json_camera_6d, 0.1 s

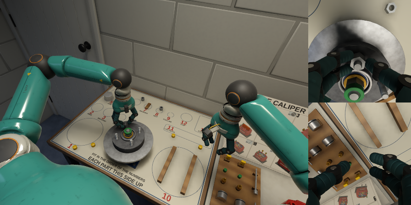R 210 152 589, -5 74 67, -53 -59 61, 28, tips 0 -23 145, 12 22 146, -12 22 146. L -126 88 751, -5 74 68, 91 -25 33, 17, tips 0 16 145, 12 -17 146, -12 -18 147. Base. Camera 710, 5 -74 -67
{"right": {"position": [0.210, 0.152, 0.589], "rotation": [-0.848, 0.326, -0.418, -0.528, -0.586, 0.614], "gripper": 0.028, "thumb": [0.000, -0.023, 0.145], "index": [0.012, 0.022, 0.146], "middle": [-0.012, 0.022, 0.146]}, "left": {"position": [-0.126, 0.088, 0.751], "rotation": [-0.413, -0.631, 0.657, 0.910, -0.248, 0.334], "gripper": 0.017, "thumb": [0.000, 0.016, 0.145], "index": [0.012, -0.017, 0.146], "middle": [-0.012, -0.018, 0.147]}, "base": [0.000, 0.000, 0.000]}

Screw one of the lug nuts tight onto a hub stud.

{"right": {"position": [0.210, 0.152, 0.589], "rotation": [-0.848, 0.326, -0.418, -0.528, -0.586, 0.614], "gripper": 0.028, "thumb": [0.000, -0.022, 0.145], "index": [0.012, 0.022, 0.146], "middle": [-0.012, 0.022, 0.146]}, "left": {"position": [-0.126, 0.089, 0.753], "rotation": [-0.783, -0.448, 0.431, 0.620, -0.507, 0.599], "gripper": 0.015, "thumb": [0.000, 0.015, 0.145], "index": [0.012, -0.017, 0.146], "middle": [-0.012, -0.016, 0.146]}, "base": [0.000, 0.000, 0.000]}
